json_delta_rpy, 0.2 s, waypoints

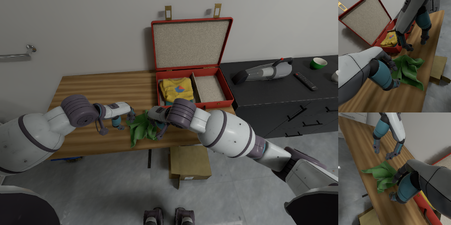R 443 51 109, -1 -1 -100, 75 66 -1, 33, tips 21 31 153, 30 85 154, 5 85 154. L 456 210 121, 0 1 -100, -81 58 1, 32, tips 21 -32 153, 30 -84 155, 6 -84 155. Base. Head 0 56. Camera 111 0 728, 56 0 -83, 0 -100 0

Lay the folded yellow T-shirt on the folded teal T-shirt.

{"right": {"position": {"x": -0.2, "y": 0.1, "z": 0.1}, "rotation": {"roll": 0.1, "pitch": 0.0, "yaw": 0.0}, "thumb": {"thumb_x": 0.1, "thumb_y": 0.3, "thumb_z": 0.0}, "index": {"index_x": 0.0, "index_y": -0.5, "index_z": 0.0}, "middle": {"middle_x": 0.0, "middle_y": -0.5, "middle_z": 0.0}}, "left": {"position": {"x": 25.0, "y": -11.8, "z": 6.9}, "rotation": {"roll": 0.0, "pitch": 0.1, "yaw": -4.7}, "thumb": {"thumb_x": -0.1, "thumb_y": -0.2, "thumb_z": 0.0}, "index": {"index_x": 0.0, "index_y": -0.8, "index_z": 0.0}, "middle": {"middle_x": 0.0, "middle_y": 0.1, "middle_z": 0.0}}, "base": {"forward": -0.1, "left": 0.1, "turn_left": 0.0}}
